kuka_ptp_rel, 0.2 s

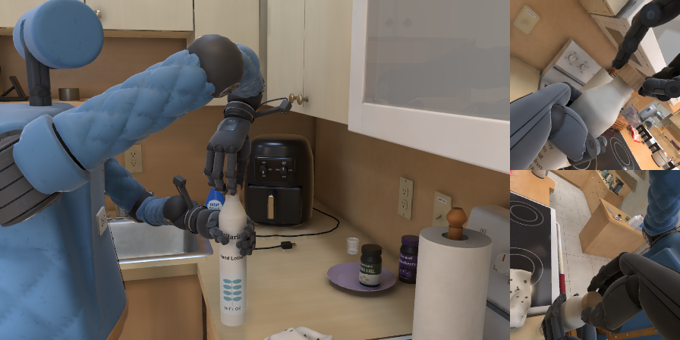R joints 122 -2 -108 79 137 -115 -159, 378 -32 353, -1 0 -100, -61 -80 0, 24, tips 18 24 124, 25 64 125, 6 66 125, -14 59 121. L joints 33 35 -64 130 -1 -31 129, 374 -61 251, -4 -99 -13, -100 4 0, 16, tips 16 -28 122, 25 -65 122, 6 -56 123, -14 -64 120. Torso joints 499. Camera 213 -940 570, 22 96 -20, 97 -23 0

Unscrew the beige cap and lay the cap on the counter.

R: PTP_REL {A1 3.62, A2 -0.85, A3 -2.36, A4 -1.22, A5 3.05, A6 -0.09, A7 -2.54}
R: GRIP(9.1)
L: PTP_REL {A1 0.00, A2 0.29, A3 0.41, A4 -0.11, A5 0.05, A6 0.04, A7 0.19}
L: GRIP(1.6)
